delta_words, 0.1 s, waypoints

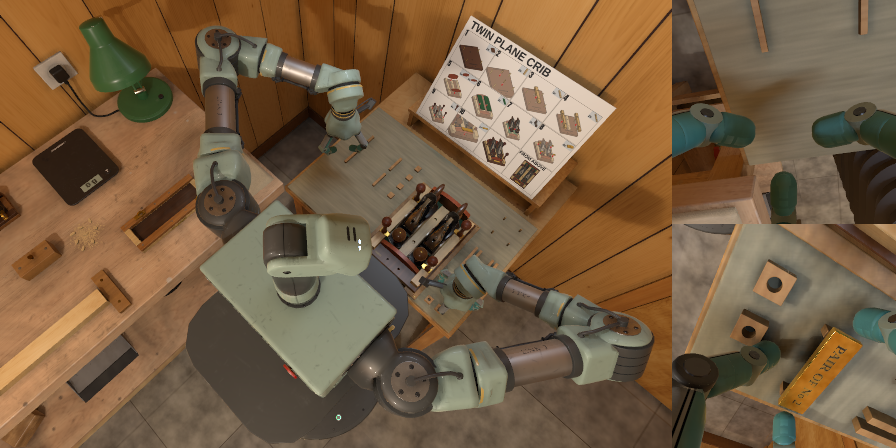R 302 1133 251, 0 100 0, 70 0 71, 68, tips 0 -12 147, 50 29 146, -50 29 147. L 17 1003 654, 0 100 0, 91 0 -41, 40, tips 0 28 133, 24 -14 132, -24 -14 133. Base. Camera 1153, 0 92 39, 100 0 0

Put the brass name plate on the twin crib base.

R down 1 tipaway 0 close 1t500500500i500500500m499500500 L right 0 close 1t500500500i500500500m501501500 B500500500
